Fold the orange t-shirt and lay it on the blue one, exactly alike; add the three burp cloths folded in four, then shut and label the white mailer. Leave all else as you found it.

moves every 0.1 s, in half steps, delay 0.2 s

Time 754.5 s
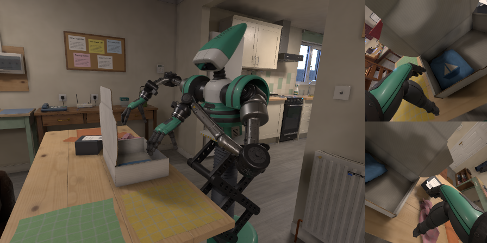C512 R432560523499600500412499453096t515488623i521606624m504606625r487607622l472604602e475502618 L478571444500600500588500547096t515512623i521394624m504394625r487393622l472396602e558567410

hold
B500499500
B500495500
B500489500
B501484500
B501479500
B501474500
B501469500
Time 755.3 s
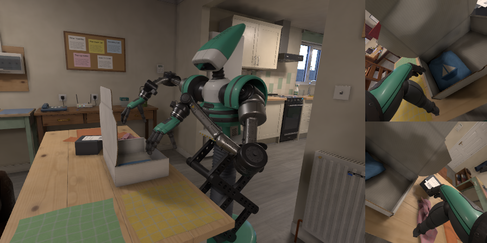C512 R430560526499600500412499453096t515488623i521606624m504606625r487607622l472604602e473502621 L477571447500600500588500547096t515512623i521394624m504394625r487393622l472396602e556567414

B502465500
B502460500
B502456500
B502452500
B502449500
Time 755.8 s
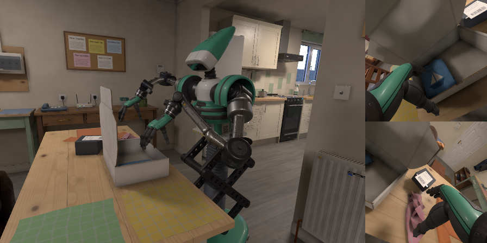C512 R421560542499600500412499453096t515488623i521606624m504606625r487607622l472604602e464502636 L468571462500600500588500547096t515512623i521394624m504394625r487393622l472396602e547567429

B502446500
B503444500
B503441500
B503439500
B503438500
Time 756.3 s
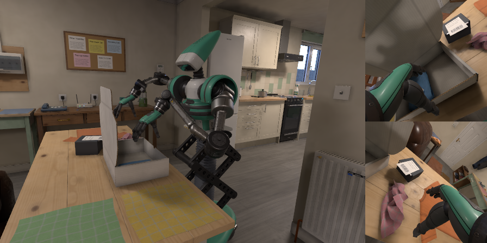C512 R407560566499600500412499453096t515488623i521606624m504606625r487607622l472604602e450502661 L453571487500600500588500547096t515512623i521394624m504394625r487393622l472396602e533567454

B503437499
B502436499
B502436500
B503436500
B503437500
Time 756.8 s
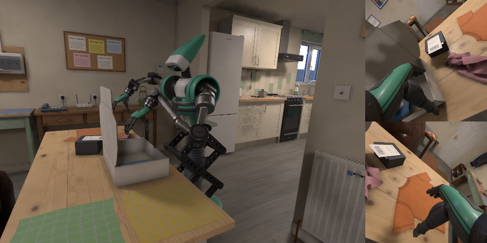C512 R390560596499600500411499454096t515488623i521606624m504606625r487607622l472604602e432502691 L436571517500600500588500547096t515512623i521394624m504394625r487393622l472396602e515567484

B503438500
B503440500
B503441500
B502444500
B502447500
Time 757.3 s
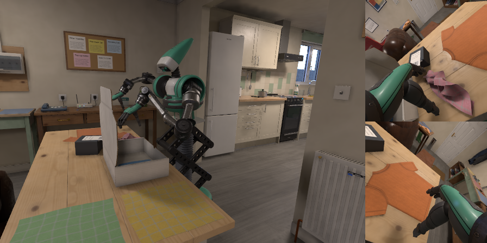C512 R374560623499600500411499453096t515488623i521606624m504606625r487607622l472604602e415502721 L420571544500600500588500547096t515512623i521394624m504394625r487393622l472396602e498567513

B502450500
B502453500
B502457500
B502461500
B502466500
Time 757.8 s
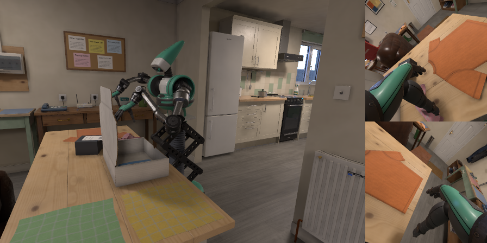C512 R358560651499600500411499453096t515488623i521606624m504606625r487607622l472604602e401502745 L404571572500600500588500547096t515512623i521394624m504394625r487393622l472396602e484567538

B501471500
B501475500
B501480500
B501485500
B500490500
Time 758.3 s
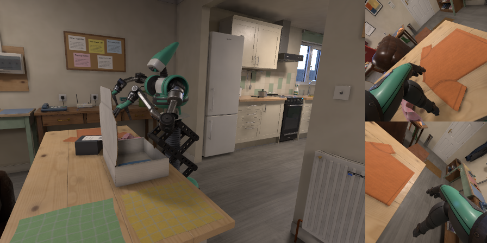C512 R349560667499600500411499453096t515488623i521606624m504606625r487607622l472604602e392502761 L395571587500600500588500547096t515512623i521394624m504394625r487393622l472396602e474567554

hold
hold
hold
L501500498
hold
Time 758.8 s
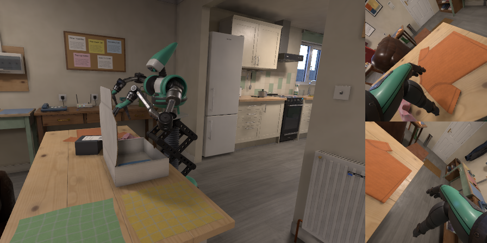C512 R347560671499600500411499453096t515488623i521606624m504606625r487607622l472604602e390502765 L393571591500600500588500547096t515512623i521394624m504394625r487393622l472396602e472567558

hold
hold
hold
R503502490t500501501i500499501m500498500r500498500l500499501 L502502501t500499500i500501500m500502500r500502500l500501501
R507506481t500507501i500493501m500493500r500493500l500495503 L503506502t500493501i500507501m500507500r500507500l500505503
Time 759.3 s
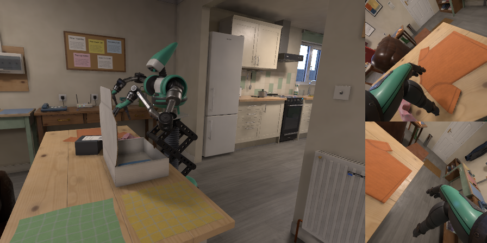C512 R347561670499600500411499453096t515488623i521606624m504606625r487607622l472604602e390502765 L393571591500600500588500547096t515512623i521394624m504394625r487393622l472396602e472567558

R510508476t500511501i500488501m500488500r500488500l500492504 L505508503t500489501i500512501m500512500r500512500l500508504
R511510474t500515501i500486501m500488500r500488500l500492504 L506508501t500485501i500514501m500512500r500512500l500508504
R509512473t500513500i500488500m500488500r500488500l501492504 L505510503t500487500i500512500m500512500r500512500l501508504
R510514471t500512500i500489500m500488500r500488500l501493503 L507510504t500488500i500511500m500512500r500512500l501507503
R510514471t500513500i500489500m500488500r500488500l501490502 L507512504t500487500i500511500m500512500r500512500l501509502
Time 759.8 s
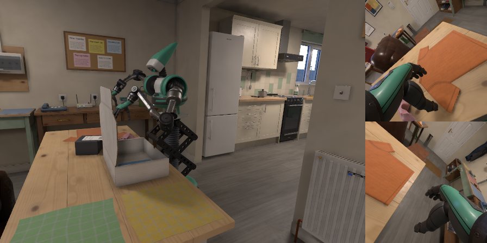C512 R349562665499600500412499453081t515499624i521594626m504595625r488595622l472597606e386494759 L394572592500600500588500547081t515501624i521406625m504405625r488404622l472403606e474567558

R511516470t500514500i500489500m500488500r500488500l500488501 L507512504t500486500i500512500m500512500r500512500l500512501
R510518468t500511500i500489500m500488500r500489500l500489500 L507514504t500489500i500511500m500512500r500512500l500512500
R511520470t500507499i500496499m500498499r500495500l499493500 L507514504t500493499i500504499m500502499r500506500
R511522470t500498500i500498500m500499500l500499500 L507516504t500502500i500502500m500501500r500501500l499500500
R510524471500500500500t500498500i500499500m500499500r500498500l500496500 L507516504t500499500i500502500m500503500r500502500l500503500
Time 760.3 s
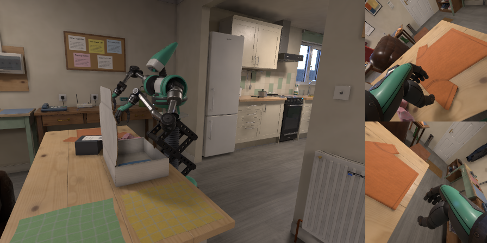C512 R351567657500600500412500453044t515518624i521577626m504577625r488577622l473581609e380487748 L396576593500600500588500547043t515482624i521424626m504423625r488422622l473419609e477568558

R509524473t501512498i500491499m500494499 L509518505t501489498i500508499m500505499r500502500
R511526474t500501500i500498500m500498500l500499500 L509518505t500499500i500502500m500501500l500502500
R510526476t500506500i500497500m500498500l500499500 L509518505t500495500i500503500m500501500l500502500
R509526477t499495501i500503501 L509518505t499505501i500497501
R508528479i500502500e480518471 L507518504l500501500
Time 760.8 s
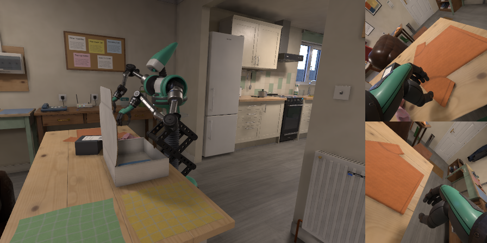C512 R354574649500600500412500453030t516526623i521569625m504573624r488574622l473576609e374485736 L398581594500600500588500547030t516474623i521431625m504427624r488427622l473424609e481569558

R508530479e477532477 L507518504
R506530483t500499500e480528479 L507520504
R505530484 L509520505
R505530484 L507518504
R507530485 L507518504
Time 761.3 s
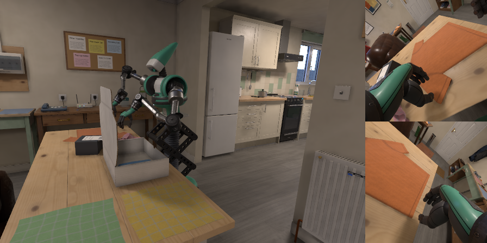C512 R356582643500600500412500453036t515521624i521572625m504573625r488573622l473575609e369490728 L399586595500600500588500547036t515479624i521428626m504427625r488427622l473425609e485569558

R505528489 L505518503
R503526490 L505516503
R504524493 L505514503
R502520492 L505512503
R500512496 L503508502
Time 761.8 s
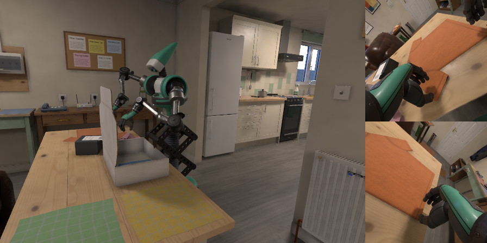C512 R357590639500600500411500453036t515521624i521573625m504573625r488573622l473575609e365494721 L401591596500600500588500547036t515479624i521428626m504427625r488427622l473425609e488570559

R501504498
hold
hold
R500500500 L500500500
R500502500 L500502500
R499504502 L499504502
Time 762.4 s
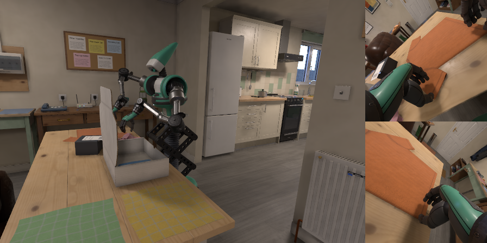C512 R358593638500600500411500453036t515521624i521573625m504573625r488573622l473575609e364495719 L402593596500600500588500547036t515479624i521428626m504427625r488427622l473425609e490570559

R499506502 L499506502
R497506501
R498504499 L500504500
R500504500 L500506500
R500504500 L500506500
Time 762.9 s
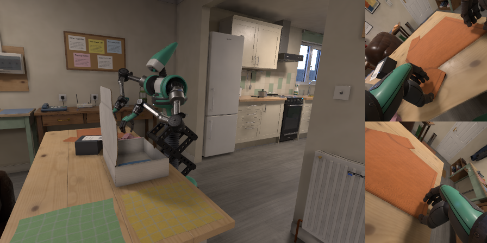C512 R357594639500600500411500453036t515521624i521573625m504573625r488573622l473575609e364496718 L401594597500600500588500547036t515479624i521428626m504427625r488427622l473425609e490570559

R500506500 L500504500
R500506500 L500504500
R500504500 L500506500
R500504500 L500506500
R500504500 L500504500
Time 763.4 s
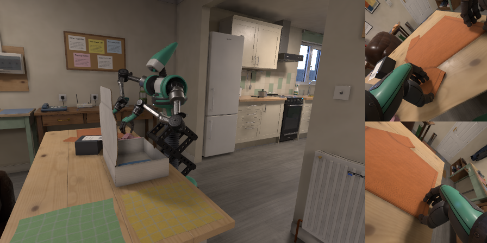C512 R357596638500600500411500453036t515521624i521573625m504573625r488573622l473575609e364497718 L401596597500600500588500547036t515479624i521428626m504427625r488427622l473425609e491570559

R500504500 L500504500
R500504500 L500506500
R502506501 L500506500
hold
R500502500
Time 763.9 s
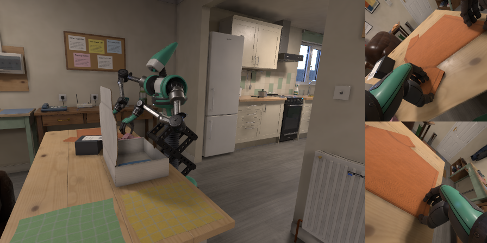C512 R357597638500600500411500454036t515521624i521573625m504572625r488573622l473575609e364498717 L401597597500600500588501547036t515479624i521428626m504428625r488427622l473425609e491570560

hold
Li500499500
Lm500500501
L500504500
R500504500m500500501
L500506500m500499500
R500506500i500500501m500501501
L500506500501500498500
Lt500499501i500499500
L500504500
hold
Ri500501500m500502501
L500506500i500499500
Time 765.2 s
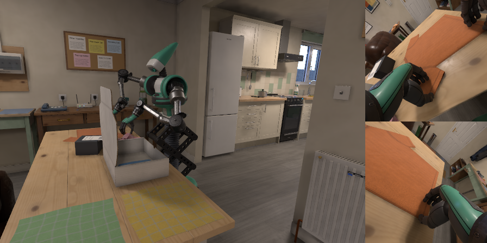C512 R357597638499600499411499453036t515521624i521572626m504572625r488573622l473575609e363498717 L401597597500600500588500547036t515478625i521427625m504427625r488427622l473425609e491570560

Lt500501500
Rt500505500i500494500m500495500r500495500l500495500 L498506499t500493499i500505500m500505500r500505500l500505500
R498506499 L497506498
R496506500m500495500r500495500l500495500 L495504497m500505500r500505500l500505500
R496506500t500504500i500493500m500495500r500495500l500495500 L495504497t500495500i500505500m500505500r500505500l500505500
R498506499t500504500i500494500m500495500r500495500l500495500 L495506497i500505500m500505500r500505500l500505500
R498506499t500504500i500494500m500495500r500495500l500495500 L495506497t500497500i500505500m500505500r500505500l500505500
R496506500t500504500i500493499m500495500r500495500l500495500 L495504497t500495500i500505500m500505500r500505500l500505500
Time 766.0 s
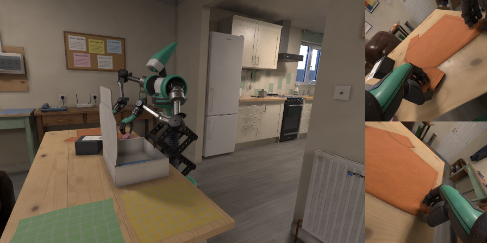C512 R356597638499600499411499453025t515526624i521566626m504566625r488567622l472569609e363498717 L401597596500600500588500547025t515472624i521433625m504433625r488433622l472431609e491570560

R496506500t500504500i500493499m500495500r500495500l500495500 L495506497i500505500m500505500r500505500l500505500
R497506498t500504500i500494500m500495500r500495500l500495500 L495506497t500495500i500505500m500505500r500505500l500505500
R497506498t500504500i500495500m500495500r500494500l500495500 L495506497t501495500i500505500m500505500r500505500l500505500
R497506498t500505500i500495500m500496500r500495500l500494500 L495506497t501494500i500505500m500505500r500505500l500505500
R497506498t500505500i500494500m500496500r500494500l500494500 L495506497t501494500i500506500m500505500r500505500l500505500
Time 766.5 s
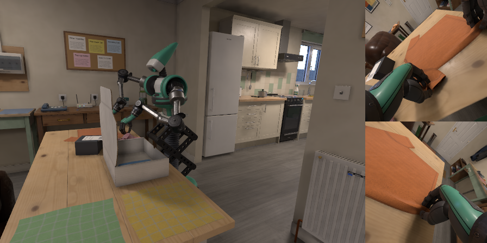C512 R355597637499600499411499453011t515532624i521557625m504558625r488560622l472561609e363498717 L399597596500600500588500547013t514468625i521440626m504440625r488441622l472439609e490571560

R497506498t500505500i500495500m500496500r500494500l501494500 Lt500494500i500506500m500505500r500505500l500505500
Rt500506500i500494499m500496500r500494500l501494500 L498506499t500493500i500506500m500505500r500505500l500505500
Rt500507499m500495500r500494500l500495500 Lt500493500i500507499m500505500r500506500l500505500
Rt500503499m500495500 Lm500506499r500505500l501505500
Rt500506499i500497499m500499500 Lt501489497i499506498m500503499
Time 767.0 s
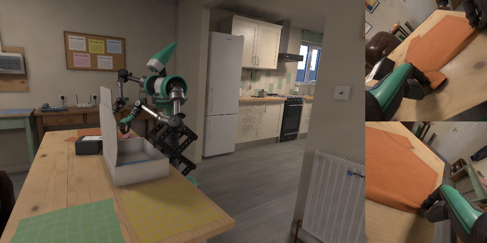C512 R354597637500600499412499453002t515535625i521551626m504552625r487551622l472553610e363498716 L398597595500600500588500547001t515463625i521447626m504447626r488448622l472446609e489571560

Rt502520493i499490496m500497497 Lt503473489i498514494m500507496
Rt504534486i498483493m501494496 Lt505460480i498521490m501510494
Rt506542478i497478489m501490494 Lt506456477i498524489m501511494
hold
hold
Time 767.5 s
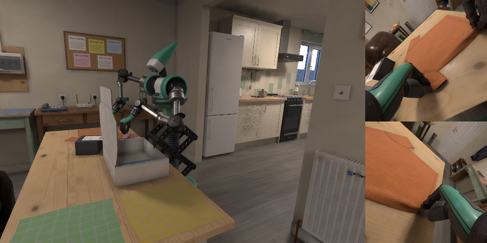C512 R354597637500600500412500453000t515536625i521550625m504551625r488547622l472549609e363498716 L398597595500600500588500547000t514462626i520448626m503450625r488453622l473451609e489571560

hold
Rt506541479
R499504502 L498504499
R499502502501500498500t506541478i496477488 L498496499501500498500
R499498502502500497500m501489494 L498488499502502497500
R499496502503502495500 L497480498502502497500
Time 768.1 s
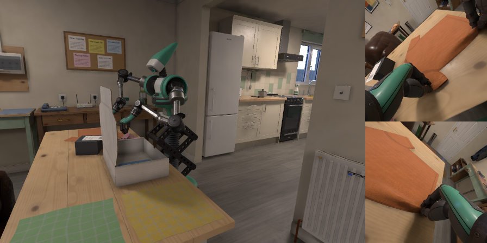C512 R354597637500600500412500453000t514538625i522550626m504551625r488547622l472549609e363498716 L398597595500600500588500547000t515460626i521448626m502452625r488453622l473451609e489571560

R500492500503502495500 L497476498502500497500
R500490500502500497500 L495474497502500497500
R500490500502500497500 L493474496503500495500
R498492499504500493500t507540479e502496501 L491474495504500493500
R498492499505500491500e500506504 L490474494502500492500
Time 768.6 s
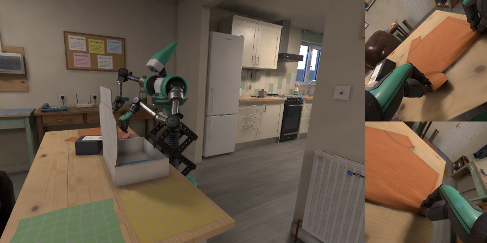C512 R354596637504600502411504454000t513539625i522550625m502551625r488547622l472549609e364496716 L397591594504600502589496546000t515460626i522448626m502452625r488453622l473451609e485571560

R498494499505500491500e499508506 L486472492502500492500
R497494498504500493500m503488494e499506502 L482472491505500491500
R497494498504500493500e500500500 L480476490505500491500
R497494498505500491500e500500500 L479476488505500491500
R497494498506500490500e501494494 L479480488503500490500
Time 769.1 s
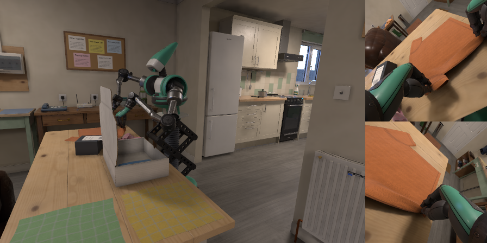C512 R354594637511599506412513454000t513540625i522550626m504552626r488547622l472549609e364497717 L394584593511599506588487546000t515460626i522448626m502452625r488453622l473451609e477570560

R496496500506500490500 L478482489505500489500
R494494499505500491500 L477484488506500490500e464484494
R495496497505500489500 L478488487505500491500e468480490
R493496496505500489500 L478490487505500491500e471478490
R495496497505500491500 L477490488505500491500e472478492
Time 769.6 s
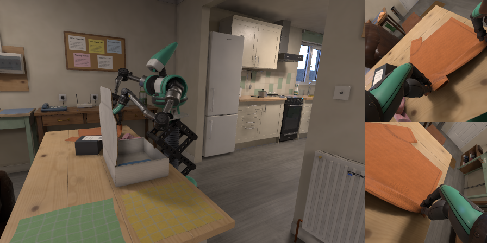C512 R353592637520597511414523455000t514540625i523550626m506552626r488547622l472549609e364496716 L388579590521597511586477545000t515460626i522448626m502452625r488453622l473451609e466567560

R495496497505500491500 L477492488505500491500e474478493
R495496497505500491500 L479492488504500493500e476480493
R495498497504500493500 L481494489504500493500e481480493
R498498496501500494500 L486496492503500495500e484484495
Le492490498
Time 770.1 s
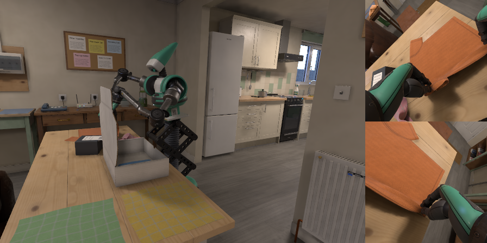C512 R352591636529595516416533457000t514540625i523550626m506552626r488547622l472549609e364496714 L382577586528595515584468543000t515460626i522448626m502452625r488453622l473451609e459562558

L500500500
L500500500500500500500
L500500500
hold
hold
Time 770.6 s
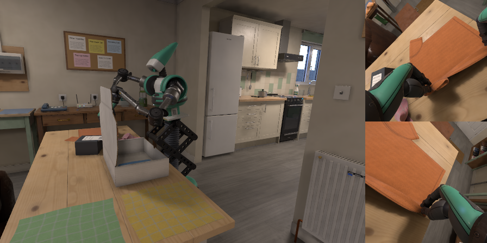C512 R352591635530594516417534457000t514540625i523550626m506552626r488547622l472549609e364496714 L381576586530594516583466543000t515460626i522448626m502452625r488453622l473451609e457559557

hold
R497500501501500498500 L493500496501500498500
R496500500502500497500 L486502492502500497500e489484495
R495500497503500495500 L481504489501500494500e486478492
R495500497503500495500 L479504488502500492500e483480494
R495500497503500495500 L478504489504500493500e481484496
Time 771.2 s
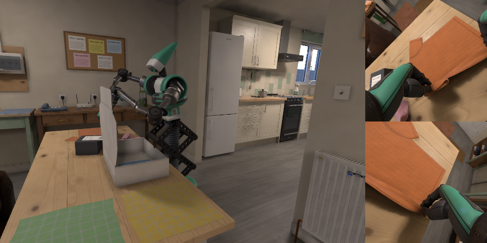C512 R351591635532593517417536457000t514540625i523550626m506552626r488547622l472549609e363497714 L379577585532593517583464543000t515460626i522448626m502452625r488453622l473451609e456558557

R494500499503498495500 L479504488503498495500e483482497
R497500498504498493500 L478508487504498493500e483478497
R495500497504500493500 L475508487504500493500e480480502
R495502497504500493500 L475510487504500493500
R495502497502500492500e496516495 L475512487504500493500
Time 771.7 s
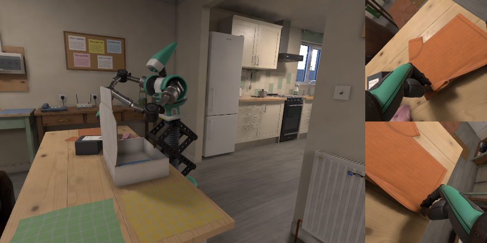C512 R350591635537591520420542458000t514540625i523550626m506552626r488547622l472549609e363498712 L373578581539590520580456542000t515460626i522448626m502452625r488453622l473451609e451552556

R495502497502500492500e494526499 L476516485503500490500
R494504499504500493500e494528499 L476516485503500490500
R493502500504500493500e496520495 L475516487504500493500
R497504501504500493500e497518498 L478520489504500493500
R498500499e498508499 L486512492
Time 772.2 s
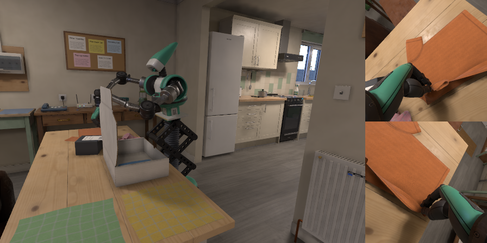C512 R348592634543587523423549460000t514540625i523550626m506552626r488547622l472549609e362503710 L366582578546585524576448540000t514460626i522448626m502452625r488453622l473451609e444550559

hold
hold
hold
hold
hold
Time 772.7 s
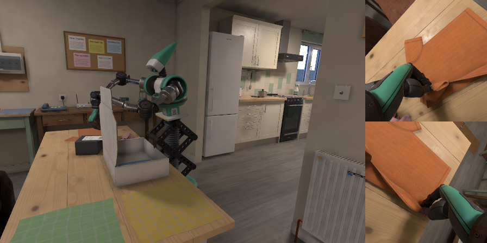C512 R348592634545586524424551460000t514540625i523550626m506552626r488547622l472549609e361505710 L364584577548584525574446539000t514460626i522448626m502452625r488453622l473451609e441549561

L493508496502500497500
L485516493504500493500
L489512495
hold
hold
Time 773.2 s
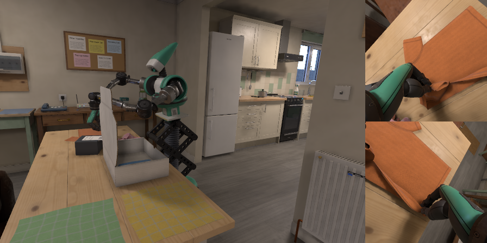C512 R348592634545586524424551460000t514540625i523550626m506552626r488547622l472549609e361505710 L362586576551582527573443538000t514460626i522448626m502452625r488453622l473451609e439548562

hold
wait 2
R500498500 L500498500
R500496500
Re497506505 L500496500e496510495
Re495514509 Le492520490
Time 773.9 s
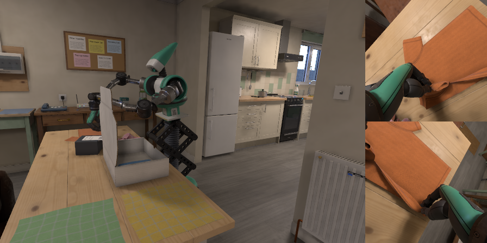C512 R348592634545586524424551460000t514540625i523550626m506552626r488547622l472549609e361505710 L362586576551582526573443538000t514460626i522448626m502452625r488453622l473451609e438548562

Re493520512 Le491528488
R498494499e493520512 Le489528487
Re493524512 L502496501e487532487
R502496501e493526512 Le485534486
Re493528512 Le484534488
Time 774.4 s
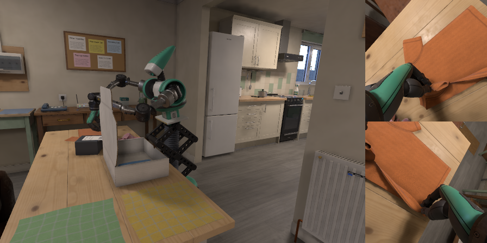C512 R348592634545586524424551460000t514540625i523550626m506552626r488547622l472549609e360509712 L362586576551582526573443538000t514460626i522448626m502452625r488453622l473451609e437554560

Re492528509 Le483532490
R500498500e493526508 L500498500e485528491
R502500501e494522506 Le487522490
Re495518504 L500500500e490512489
R500500500 L500502500501500498500e494506491
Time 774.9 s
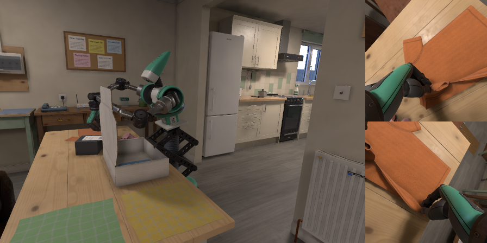C512 R348592634545586524424551460000t514540625i523550626m506552626r488547622l472549609e358516715 L362586576550582526573443538000t514460626i522448626m502452625r488453622l473451609e433563557

Le496500495
R500500500501500498500
hold
hold
hold
